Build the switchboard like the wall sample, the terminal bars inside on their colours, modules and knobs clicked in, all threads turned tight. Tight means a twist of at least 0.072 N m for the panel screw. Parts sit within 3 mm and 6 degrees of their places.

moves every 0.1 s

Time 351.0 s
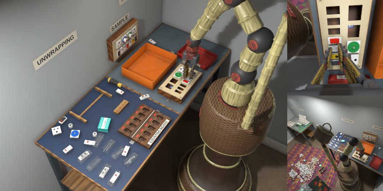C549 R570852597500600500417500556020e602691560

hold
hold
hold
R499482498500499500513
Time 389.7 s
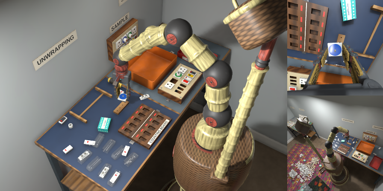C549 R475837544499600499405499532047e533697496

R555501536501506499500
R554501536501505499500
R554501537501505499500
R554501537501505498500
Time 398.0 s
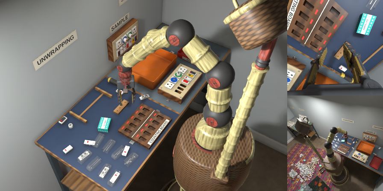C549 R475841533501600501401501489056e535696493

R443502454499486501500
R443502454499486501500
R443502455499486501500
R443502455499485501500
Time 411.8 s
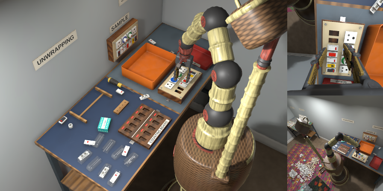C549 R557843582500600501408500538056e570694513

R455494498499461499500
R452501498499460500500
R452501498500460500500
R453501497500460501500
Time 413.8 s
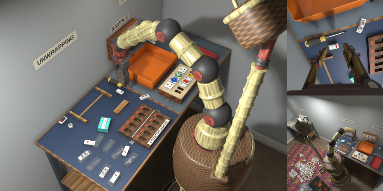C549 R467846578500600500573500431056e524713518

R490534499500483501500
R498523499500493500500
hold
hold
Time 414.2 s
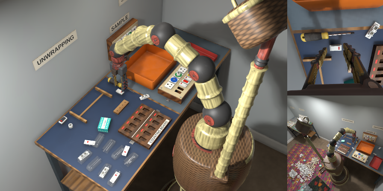C549 R465856578500600500582500443056e521718520

R500500498
hold
hold
hold
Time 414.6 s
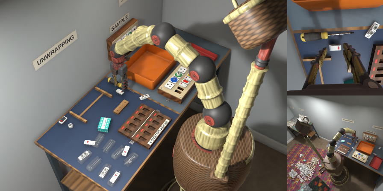C549 R465855578500600500582500443056e521718520

R499501499
hold
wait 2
R499510499
R500519499500501500500
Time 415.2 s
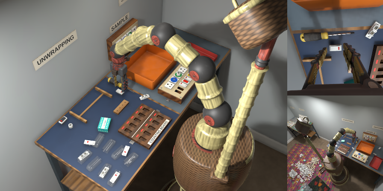C549 R465858578500600500582500443056e521719520

R500524498
R499519499
R499511498
R500505498
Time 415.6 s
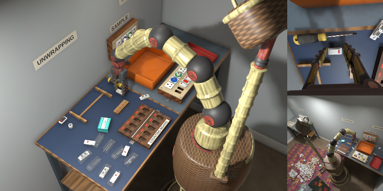C549 R465864578500600500582500442056e519723522

hold
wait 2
R499501499500500500460
R499500499500500500460
R499500499500500500460
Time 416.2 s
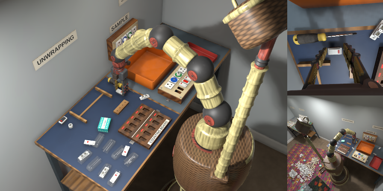C549 R465864578499600500582500442056e519723522

hold
R499501499500500499460
R499501499500500499490
R499501499500500500490
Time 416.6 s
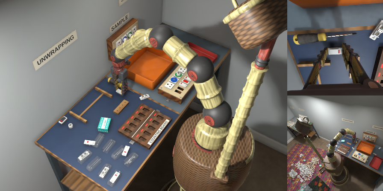C549 R465864578500600500582500442047e519723522

R499501499500500500490
hold
hold
R499492499
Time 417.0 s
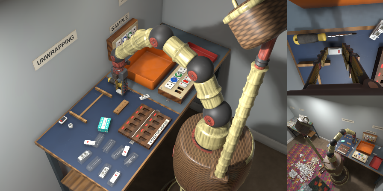C549 R465864578500600500582500442047e519723522

R499475499501501500500
R498460500501508500500
R499454499500519500500
R504457499499528499500
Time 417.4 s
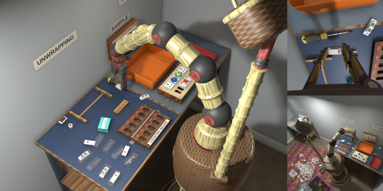C549 R465851578499600501574501433047e522715518

R510462499499532499500
R520471499499533499500
R529480499500534500500
R536489498500534500500
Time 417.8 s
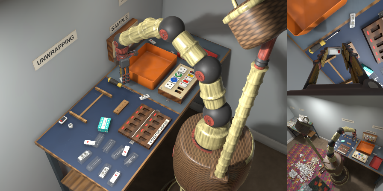C549 R473838578499600500537500407047e530706514

R539496498500533499500
R539500498499533499500
R538502499500533499500
R539502498500534499500
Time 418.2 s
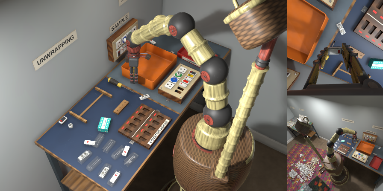C549 R489837577499600500491500400047e539701513

R539501498500534499500
R539500498500533499500
R539500499500533499500
R539501498500533499500
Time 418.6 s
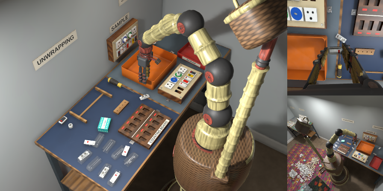C549 R505837577500600500447500415047e547697511

R539501499500534499500
R539501498500533499500
R539501498500533500500
R539500498500533500500
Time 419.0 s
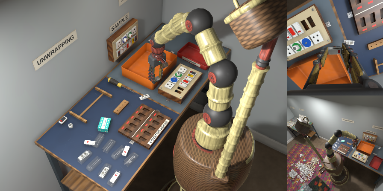C549 R522838577500600500415500448047e555694509

R539500498500534499500
R539500498499534499500
R539501498500533499500
R539502498500533499500
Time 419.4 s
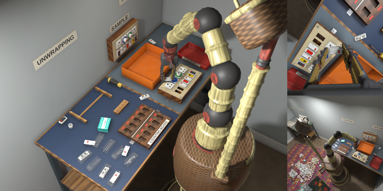C549 R538838577499600500400499493047e563692508

R539502498500533499500
R536507498500533499500
R532516499500533499500
R523526499500529499500
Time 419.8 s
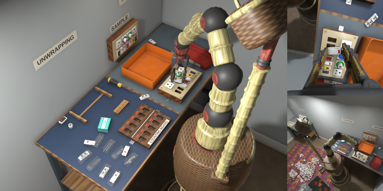C549 R553841576500600500408500538047e569691508

R512534499500521499500
R504530499500511499500
R500516499
R498503499501501500500
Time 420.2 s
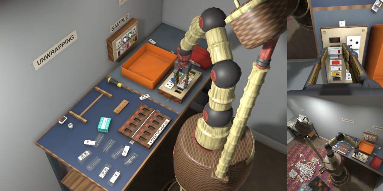C549 R557851577500600499417501556047e569697515

R498499498
hold
hold
hold
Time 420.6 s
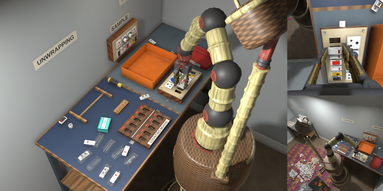C549 R557851576500600500417500556047e569696515

hold
R498499500
hold
hold
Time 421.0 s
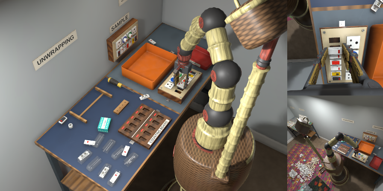C549 R557851577500600500417500556047e569696515

hold
R499502498
R499504498500499500500
R499505498
R498505499
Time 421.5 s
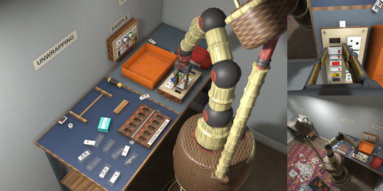C549 R557852576500600500417500555047e569697515

R498505499
R498505499
hold
hold
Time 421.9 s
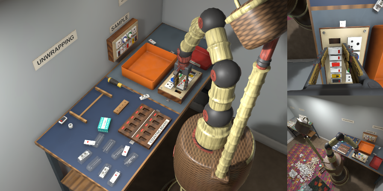C549 R557854576500600500417500555047e568698516

hold
R498504499
R498506499
R499509499
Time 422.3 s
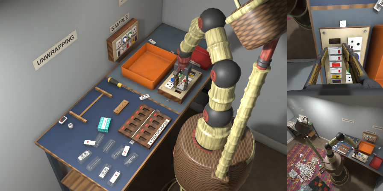C549 R557855576500600500417500555047e568698517

R499510499
R499509499
R498511499
R498514498
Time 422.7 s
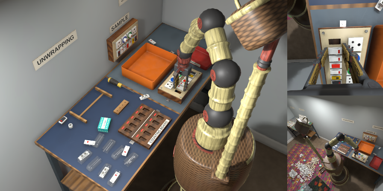C549 R557856576500600500417500556047e568699518

R499514498
hold
R499511498
R499506498
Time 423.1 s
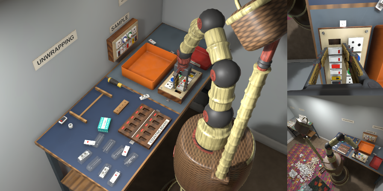C549 R557856576500600500417500556047e568700519

R499500499
R499499499
hold
hold
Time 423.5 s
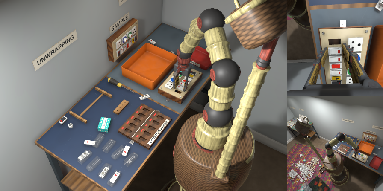C549 R557856576500600500417500555047e568699518

R498499499500500499510
R498499499500500499509
hold
R499499499
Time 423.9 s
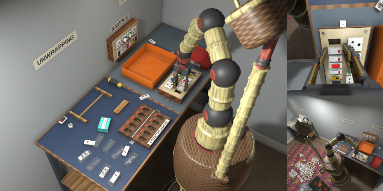C549 R557856577500600500417501555056e568699518

hold
hold
R498490499
R498473499500499500500
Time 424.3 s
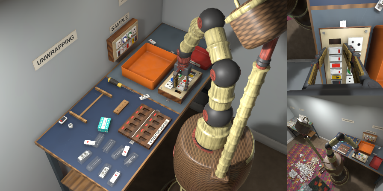C549 R557854577500600500417501555056e568699517

R487462496501496500500
R469463488501490500500
R450476481500486499500
R437489480500483499500
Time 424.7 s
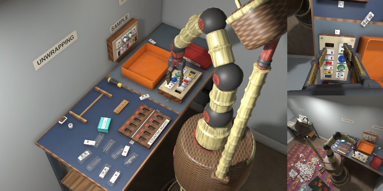C549 R544841572501600501410500543056e566691506

R432499478500483499500
R431502478501482500500
R431502477501482500500
R431502476500482501500
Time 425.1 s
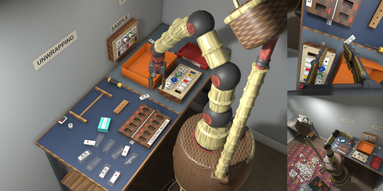C549 R517841563502600503402501520056e555692503

R431502475500483501500
R431501477501483501500
R432502477501482501500
R431502477501482501500
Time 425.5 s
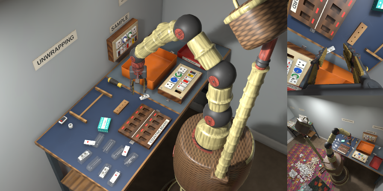C549 R491841554501600505400501496056e542695500

R431503476500483501500
R431502476500483501500
R431502476501482501500
R432502476501482501500
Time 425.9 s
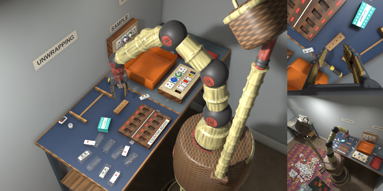C549 R464841545500600506404501472056e529700497

R431503476501482501500
R431502477500483501500
R431503477500483501500
R432502477501482502500
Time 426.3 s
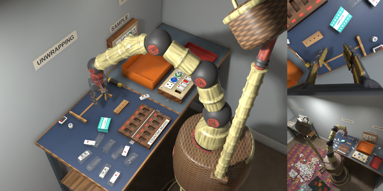C549 R438841536498600507413502450056e514708494

R432503477501482502500
R432502477501482502500
R431503477501483502500
R432503476501483502500
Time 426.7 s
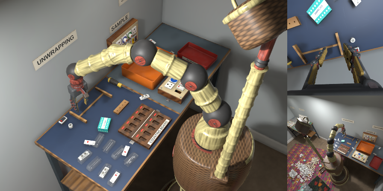C549 R411841527495600507428501431056e500718490

R434508478500482501500
R438518480500482502500
R451530486501485502500
R471538493501491502500
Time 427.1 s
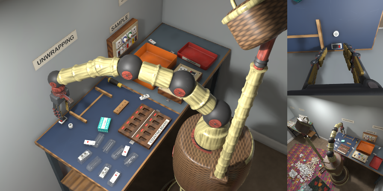C549 R389849519492599507445501416056e486736487

R488533499500495501500
R498518501
hold
R501500499
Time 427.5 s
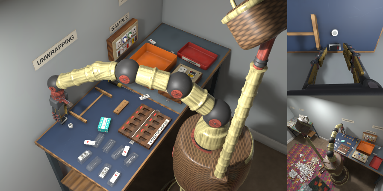C549 R387855520491599506447501415056e483742488

hold
hold
hold
hold
R501501499
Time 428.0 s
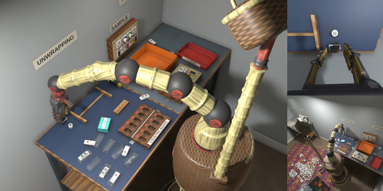C549 R387855520491599506447500415056e483742488

hold
hold
hold
R499510500500501500500
R498519501
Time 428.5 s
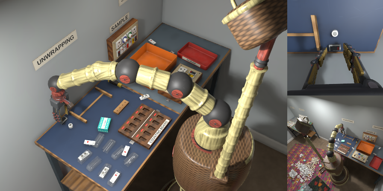C549 R388856520491599506447500415056e483743488

R498524501500501500500
R497519501
R499511500
hold
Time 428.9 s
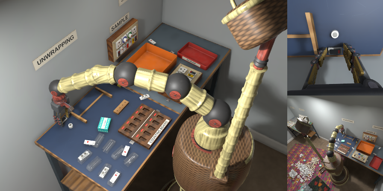C549 R387864520491599506446500416056e481748489

R500500499
hold
hold
hold
R499500499500500500460
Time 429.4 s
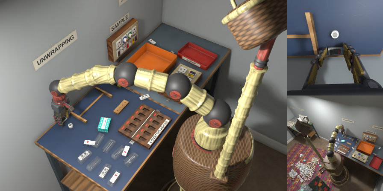C549 R387864520491599506446500416056e482748489

R499500499500500500460
R500500499501500500460
hold
hold
R499501499500500500460
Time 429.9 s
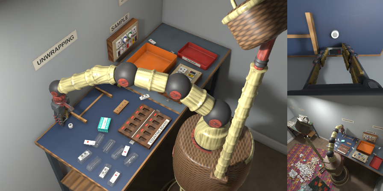C549 R387864520491599507446501416047e482748489

R499501499500500500460
R500501499500500500490
R500501499500500500490
R500501499500500500490
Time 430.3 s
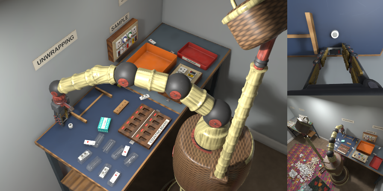C549 R387864520491599507446501416047e482748489

R500498499
R501483498
R503463497500502500500
R508444497500507500500
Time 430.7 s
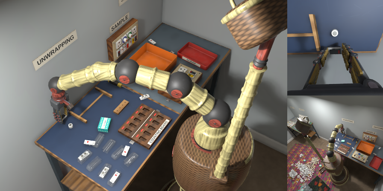C549 R388854520490599507445500417047e483743488

R517439498500513499500
R534450505500516499500
R552468512500517499500
R564487517499517499500
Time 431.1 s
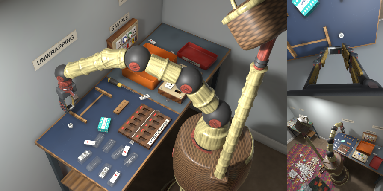C549 R403837523492599509428500430047e494723487

R567496518499518499500
R568502519500518499500
R567503519500518499500
R567502520500517498500
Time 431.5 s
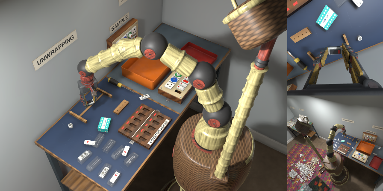C549 R430836531493599510413499450047e510709489

R568502520500517498500
R568502520500518498500
R567501520500518499500
R567501520500518499500
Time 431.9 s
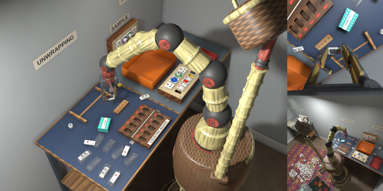C549 R458836540496599510404499472047e525700492

R567502519500517499500
R567502519501517498500
R567502520501518498500
R567501520500518498500
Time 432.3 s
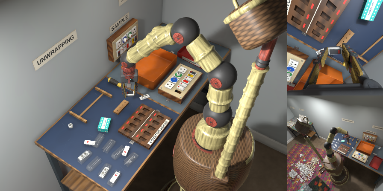C549 R485837548499599511400499496047e539694493

R567502520500518499500
R567501520500517499500
R567501520501517499500
R567501520501518498500
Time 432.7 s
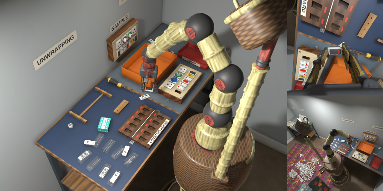C549 R512837556501599510402499520047e552690494

R567501520501518498500
R566501520500518498500
R566503520500517498500
R563511520501517498500
